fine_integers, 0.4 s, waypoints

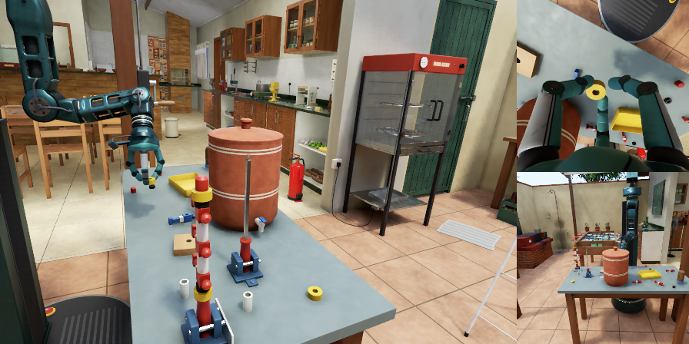R 321 -107 144, 0 1 -100, 8 100 1, 28, tips 0 -24 153, 16 9 151, -21 12 152. Base. Camera 283 -1062 456, 38 87 -30, 92 -39 4
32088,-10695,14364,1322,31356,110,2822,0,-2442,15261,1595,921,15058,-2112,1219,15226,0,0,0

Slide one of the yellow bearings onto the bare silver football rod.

33392,-20009,19361,2080,31352,-24,2926,0,-2381,15155,1977,1168,15198,-1912,1120,15126,-1,0,0
